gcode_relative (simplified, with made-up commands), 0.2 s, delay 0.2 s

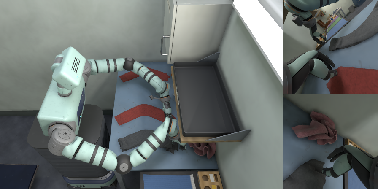R 664 -161 54, -18 8 -98, 89 -42 -20, 30, tips 13 18 105, 18 61 106, 3 61 105. L 623 31 36, 5 -13 -99, -33 93 -14, 9, tips 13 -29 104, 18 -50 105, 3 -50 105. Base. Camera 485 -621 1072, -2 63 -77, 100 0 -2

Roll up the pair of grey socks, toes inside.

T1 G91 G1 X0.3 Y1.4 Z-10.4 A-1.6 B-3.4 C0.0 S30.7
T2 G91 G1 X0.0 Y0.0 Z0.0 A0.0 B0.0 C0.0 S9.1
